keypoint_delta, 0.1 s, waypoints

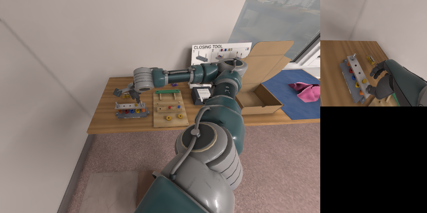R -142 432 409, -2 100 3, -56 -4 83, 25, tips 15 27 124, 23 67 125, 6 67 125, -10 40 66, -21 39 59. Base. Head -54 50. Camera 570, -1 77 63, 100 2 0

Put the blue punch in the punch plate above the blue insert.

R561476504495499500510500499t500500500i500498500m500500500r500500500l501500499 B500500500 E503500
